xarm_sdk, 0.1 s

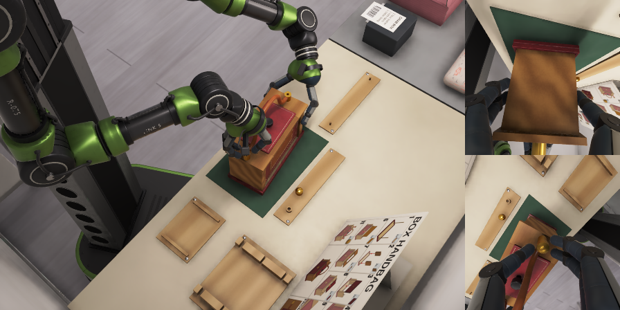R 389 -16 964, -1 -1 -100, -96 -29 1, 24, tips 0 -21 145, 12 20 147, -12 20 146. L 453 179 872, -26 -77 -59, 95 -32 0, 96, tips 0 57 145, 12 -56 147, -12 -56 147. Base. Camera 551 -637 2039, -15 48 -86, 97 24 -4
right.set_servo_cartesian([388.6, -16.0, 963.8, 179.2, -0.1, -73.1])
right.set_gripper_position(159)
right.move_thumb(0.0, -20.8, 145.3)
right.move_index(11.5, 20.3, 146.8)
right.move_middle(-11.5, 19.6, 146.2)
left.set_servo_cartesian([453.5, 179.1, 872.0, 179.7, 54.0, 70.8])
left.set_gripper_position(645)
left.move_thumb(0.0, 57.1, 145.3)
left.move_index(11.5, -55.8, 146.8)
left.move_middle(-11.5, -55.7, 146.9)
base.move(0.0, 0.0, 0.0)

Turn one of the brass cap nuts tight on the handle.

right.set_servo_cartesian([390.4, -15.7, 964.0, 180.1, 0.0, -66.3])
right.set_gripper_position(162)
right.move_thumb(0.0, -21.2, 145.2)
right.move_index(11.5, 20.5, 146.8)
right.move_middle(-11.5, 19.7, 146.1)
left.set_gripper_position(544)
left.move_thumb(0.0, 52.1, 145.3)
left.move_index(11.5, -50.8, 146.8)
left.move_middle(-11.5, -51.7, 146.9)
base.move(0.0, -0.2, 0.0)
